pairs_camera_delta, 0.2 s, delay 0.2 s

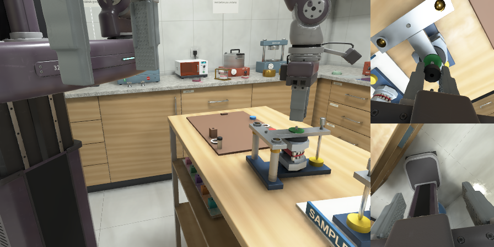R -69 -61 249, 3 94 33, -44 31 -85, 94. L 267 -23 576, 4 95 32, 56 -29 78, 26. Base. Camera 1187, -3 -94 -33

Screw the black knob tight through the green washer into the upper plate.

R: position x=+0 y=+0 z=+0 | L: position x=+1 y=+9 z=+4 grip=-10 | base forward=+0 left=+0 turn_left=+0.0
